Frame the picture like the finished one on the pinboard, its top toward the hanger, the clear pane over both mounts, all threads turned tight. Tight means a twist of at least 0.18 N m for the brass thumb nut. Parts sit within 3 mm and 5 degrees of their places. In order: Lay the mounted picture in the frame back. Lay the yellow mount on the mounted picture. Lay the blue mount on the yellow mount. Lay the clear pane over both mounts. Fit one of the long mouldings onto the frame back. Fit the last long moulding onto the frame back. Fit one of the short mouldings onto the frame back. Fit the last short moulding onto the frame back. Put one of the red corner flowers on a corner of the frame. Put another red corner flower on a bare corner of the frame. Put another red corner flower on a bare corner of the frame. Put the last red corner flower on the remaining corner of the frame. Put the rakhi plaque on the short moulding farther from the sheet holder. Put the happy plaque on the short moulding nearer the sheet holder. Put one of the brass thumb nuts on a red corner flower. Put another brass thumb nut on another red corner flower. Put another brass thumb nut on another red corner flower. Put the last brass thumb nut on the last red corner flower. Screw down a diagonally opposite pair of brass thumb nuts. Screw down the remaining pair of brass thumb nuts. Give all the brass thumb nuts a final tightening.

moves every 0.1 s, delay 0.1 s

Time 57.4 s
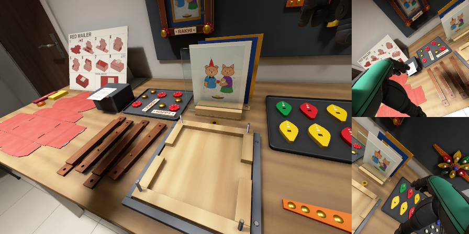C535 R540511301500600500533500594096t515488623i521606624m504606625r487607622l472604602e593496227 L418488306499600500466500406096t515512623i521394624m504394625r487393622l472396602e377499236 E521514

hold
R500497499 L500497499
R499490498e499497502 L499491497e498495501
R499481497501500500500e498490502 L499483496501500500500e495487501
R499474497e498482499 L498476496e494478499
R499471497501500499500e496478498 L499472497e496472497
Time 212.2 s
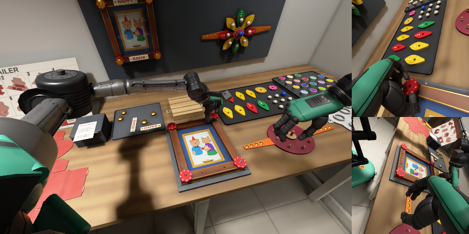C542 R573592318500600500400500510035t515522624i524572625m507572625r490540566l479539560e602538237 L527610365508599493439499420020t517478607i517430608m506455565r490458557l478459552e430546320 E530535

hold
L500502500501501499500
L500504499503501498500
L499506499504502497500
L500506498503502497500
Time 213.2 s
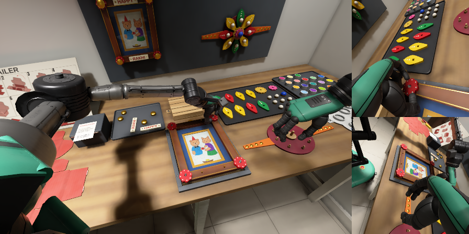C542 R573592319500600500400500510035t515522624i524572625m507572625r490540566l479539560e602538237 L527613365512599497438505422020t517478607i517430608m506455565r490458557l478459552e428547320 E530535

Lt500501500i500499500
hold
Lt499502500i499498500
Lt499503500i499497500
Lt499504500i499496500
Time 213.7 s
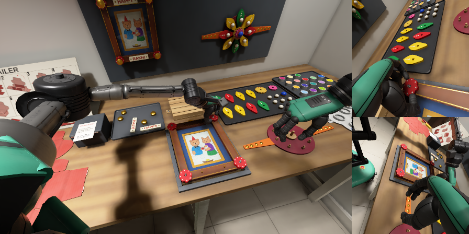C542 R573592318500600500400500510035t515522624i524572625m507572625r490540566l479539560e602538237 L527613364512599497438505422024t516480607i517428608m506455565r490458557l478459552e428547320 E530535

Lt499504500i499495500m500501504r500501504l500501502
Lt500502500m500501507l501502503
Lm500501507l500501505
Lm500500505r500500502
Lm500500503r500500502l500500503
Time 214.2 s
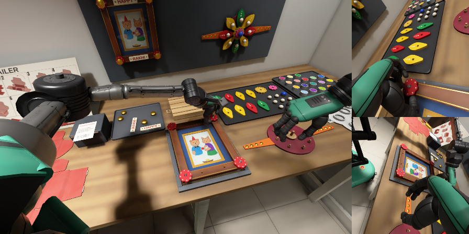C542 R573592318500600500400500510035t515522624i524572625m507572625r490540566l479539560e602538237 L527613365512599497438505422029t516483607i516423608m506457572r490459561l478461556e428547320 E530535

L500499500r500500502
L500490500r500500502
L499478500r500500502l501500501e497489501
L490468500501503501500
L476467500501506501500
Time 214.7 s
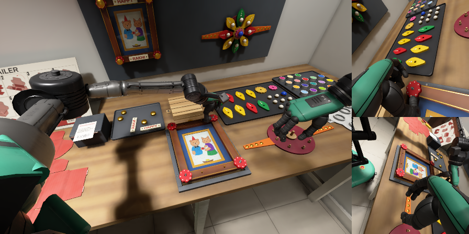C542 R573591318500600500400500510035t515522624i524572625m507572625r490540566l479539560e602538237 L526606364511599497437505423029t516483607i516423608m506457574r490459565l479461559e426543319 E530535

L459475500501511501500r500501501
L446488500501514502500
L440497500501516502500
L438500501501516502500
L439500501501517502500
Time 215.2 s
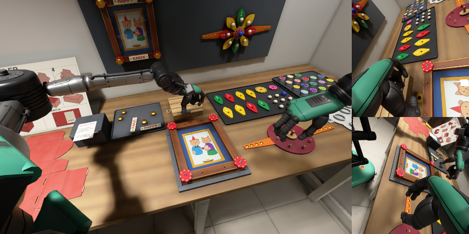C542 R573591318500600500400500510035t515522624i524572625m507572625r490540566l479539560e602538237 L504599364508600498422505437029t516483607i516423608m506457574r490460566l479461559e410540313 E530535

L438500500501517502500
L438500500501517502500
L438500500501516503500
L438500501501516503500
L438500501501517502500
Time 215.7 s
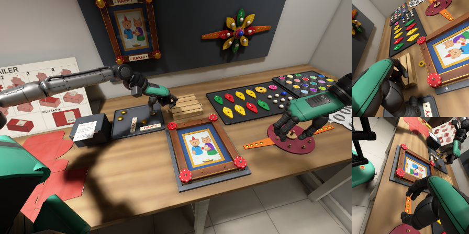C542 R573591318500600500400500510035t515522624i524572625m507572625r490540566l479539560e602538237 L474599365504600499408503462029t516483607i516423608m506457574r490460566l479461559e393539300 E530535

L438500501501517502500
L439501500501517503500
L447507500501514503500
L458516500500511502500
L475525500500507501500
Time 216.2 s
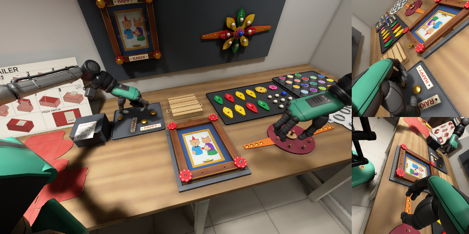C542 R573591318500600500400500510035t515522624i524572625m507572625r490540566l479539560e602538237 L445601365500600500401500487029t516483607i516423608m506457574r490460566l479461559e386538291 E530535

L489528500
L498521500
L501510500
hold
hold
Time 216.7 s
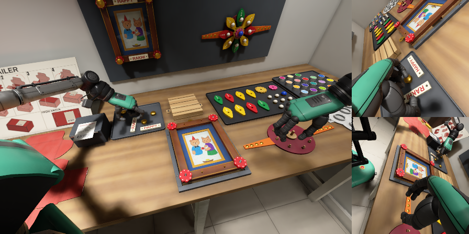C542 R573591318500600500400500510035t515522624i524572625m507572625r490540566l479539560e602538237 L440610365500600500400500492029t516483607i516423608m506457574r490460566l479461559e387539292 E530535

L499508499t500499500i500501500
L499516499500501500500t501495500i501505500
L499522499t501494500
L500521500i501505500
L500518500i500505500
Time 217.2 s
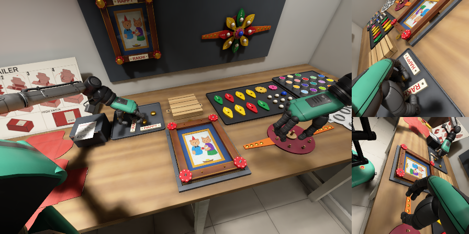C542 R573591318500600500400500510035t515522624i524572625m507572625r490540566l479539560e602538237 L440616365500600500400500493022t517479607i517427608m506457574r490460566l479461559e388540293 E530535

L500513500i500505500
Lt500499500i500503500
Lt500497500
L500500500t500500499i500502499
Lt500497499i501504499m500500498r500500498l500500498
Lt500501500i500501500m500500501r500500501l500500501
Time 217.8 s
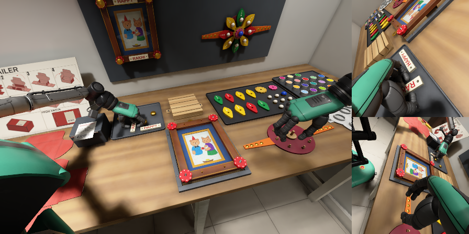C542 R573591318500600500400500510035t515522624i524572625m507572625r490540566l479539560e602538237 L440621365500600500400500493016t517475607i517433608m506457574r490460566l479461559e389541295 E530535

Lt500498500i500502500m500500499r500500499l500500499
Lt500497500i500504500m500500501r500500501l500500501
Lt501496500m500500501
Lt501496500i501505500r500500501
Lt501496500i501505500
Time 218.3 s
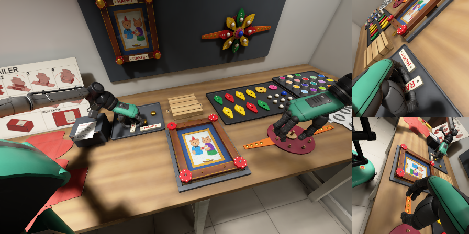C542 R573591318500600500400500510035t515522624i524572625m507572625r490540566l479539560e602538237 L440621365500600500400500493010t517472606i518438607m506457574r490460566l479461559e389541295 E530535

Lt500501500i500501500
Lt500499499i500502499m500500498r500500499l500500499
Lt500497498i500503498m500500497r500500497l501500497
L500492500t500495498i500504498m500500497
L500478500t500496499i501504498m500500497r500500497
L504463497500502500500m500500497r500500497l500500498
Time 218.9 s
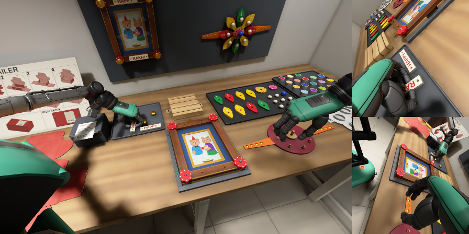C542 R573591318500600500400500510035t515522624i524572625m507572625r490540566l479539560e602538237 L440619365500600500400500493007t518470606i518439608m506457571r490460563l479461557e389541295 E530535

L509455492500505500500m500500497l500500498
L522461482500512500500m500500497r500500497l500500498
L536478471500520500500m500500497l500499498
L548493462499526500500
L552500459499529500500m500499498r500499499l500499498
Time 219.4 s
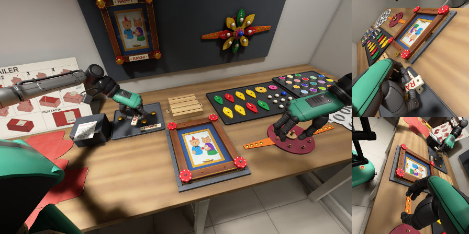C542 R573591318500600500400500510035t515522624i524572625m507572625r490540566l479539560e602538237 L450603356500600501401500513007t518469607i518438608m506457566r490460559l479460554e387538292 E530535

L552500459499529500500
L551500458499529500500
L551500458500528500500r499499499l500499500
L551500459500528500500e526506525
L551500459499528500500
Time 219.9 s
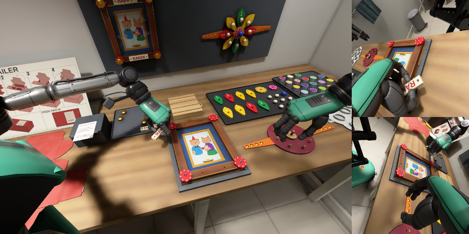C542 R573591318500600500400500510035t515522624i524572625m507572625r490540566l479539560e602538237 L478604334499600501422499562007t518469607i518438608m506456565r490459558l478459552e397542303 E530535

L551499459499528500500
L551500459499528499500
L552500459500528499500e548509527
L550500460500528500500e553507525
L547500462500527500500e555507521
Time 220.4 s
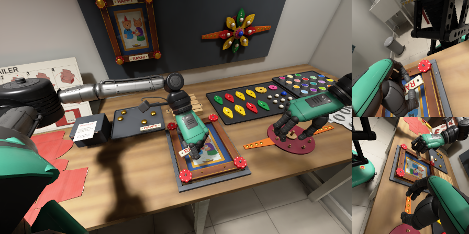C542 R573591318500600500400500510035t515522624i524572625m507572625r490540566l479539560e602538237 L501604315499600500456499590007t518469607i518438608m506456565r490459558l478459552e413546314 E530535

L537505470500520500500e545508513
L521514483500511499500e528509506
L507516493500504499500
hold
L500502500
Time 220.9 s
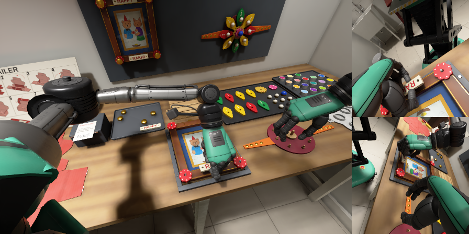C542 R573591318500600500400500510035t515522624i524572625m507572625r490540566l479539560e602538237 L514608305500600501479499598007t518469607i518438608m506456565r490459558l478459552e431550320 E530535

L500499500500500500500
hold
L500500500
L500503501
L500506501
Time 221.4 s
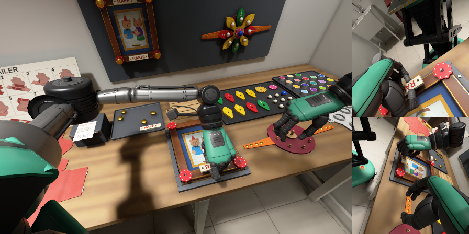C542 R573591318500600500400500510035t515522624i524572625m507572625r490540566l479539560e602538237 L514609305500600501480499598007t518469607i518438608m506456565r490459558l478459552e432550320 E530535

L500507500500501500500
L500506500
L499505500
L499505500
L500504500
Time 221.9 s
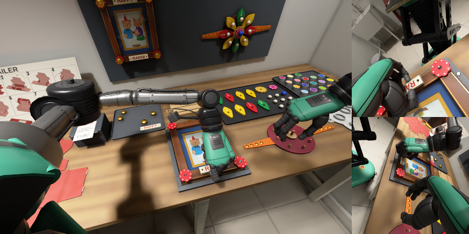C542 R573591318500600500400500510035t515522624i524572625m507572625r490540566l479539560e602538237 L514612306500600500480499598007t518469607i518438608m506456565r490459558l478459552e432551320 E530535

L500504500
L500502500
L500501500
hold
hold
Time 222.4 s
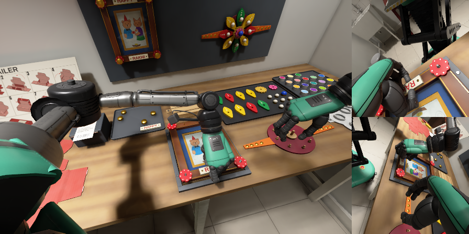C542 R573591318500600500400500510035t515522624i524572625m507572625r490540566l479539560e602538237 L514613306500600501480499598007t518469607i518438608m506456565r490459558l478459552e432552320 E530535

Lt500498499r500499499
Lt500499499i500502499
Lt500501500i500499500r500501500
Lr500501500
Lt500503501i500498500
Lt500503500i500498500
Lt499506501i499494500m500500501r500500501l500500501
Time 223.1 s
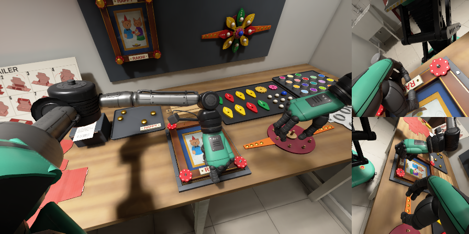C542 R573591318500600500400500510035t515522624i524572625m507572625r490540566l479539560e602538237 L514613306500600501480499598011t518471607i518436608m506456565r490459558l478459552e432552320 E530535

Lt499507500i499492499m500501505r500500502l500500502
Lt499505500m500500506r500501506l501502505
Lt500502499m500500506
Lm500500504r500501504l500500503
Lm500500503r500500502l500500502
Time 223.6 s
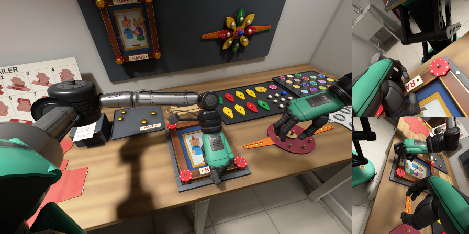C542 R573591318500600500400500510035t515522624i524572625m507572625r490540566l479539560e602538237 L514613306500600501480499598021t517478607i517428607m506456572r490460563l479461557e432552320 E530535

L500498500r500500502
L500489500m500500501
L500479500
L500473500l501501501
L499474499
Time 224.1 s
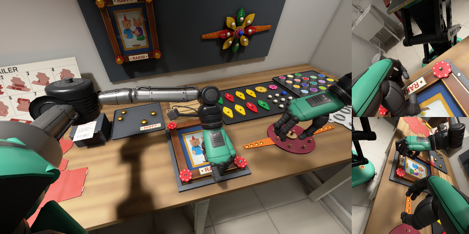C542 R573591318500600500400500510035t515522624i524572625m507572625r490540566l479539560e602538237 L514608306500600501480499598021t517478606i517428607m506456574r490460566l478460559e432551320 E530535

L499481499e499490501
hold
hold
hold
hold
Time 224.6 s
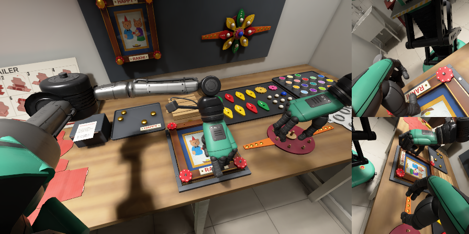C542 R573592318500600500400500510035t515522624i524572625m507572625r490540566l479539560e602538237 L514602306500600501480499598021t517478606i517428607m506456574r490460566l479461560e431547320 E530535

Lt500500501i500500502
Lt500504508i498494510
Lt502515516i497481517
Lt499526516i498475514
Lt499528508i500476505
Lt498519501
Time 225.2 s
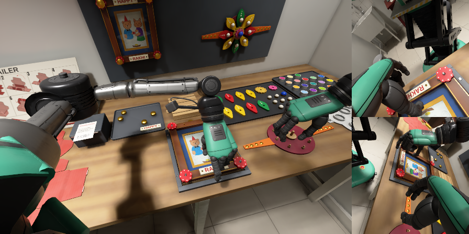C542 R573592318500600500400500510035t515522624i524572625m507572625r490540566l479539560e602538237 L514602306500600501480499598053t517498624i514404625m506456574r490460566l479461560e431548320 E530535

Lt498509499i501493499
hold
hold
L498488502500498500500t500499500i500507502
L494478506501494502500t500493501i500513502
L481480519503481505500t500488501i500514501
